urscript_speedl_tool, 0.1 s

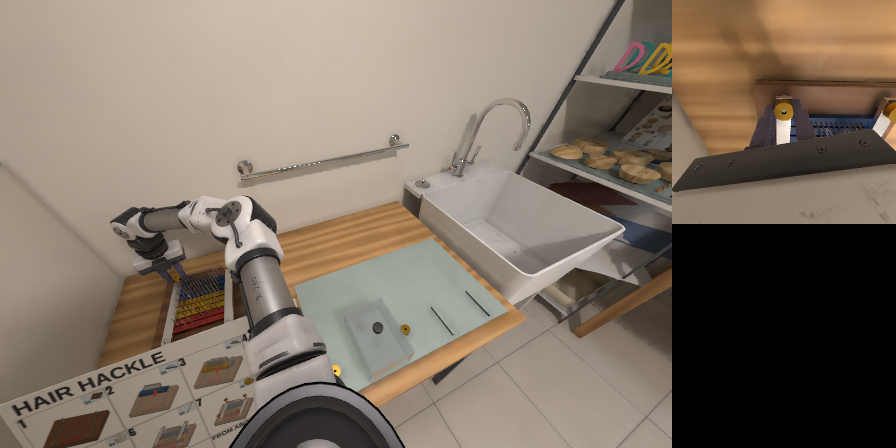R -502 591 418, 0 100 1, 83 0 56, 24. Base. Camera 1415, 0 66 75, 100 0 0

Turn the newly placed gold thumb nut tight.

speedl(in_tool([0.000, 0.000, 0.000, 0.03, 0.01, 2.08]), a=5)
rq_move(255)
set_base([0.000, 0.000, 0.00])
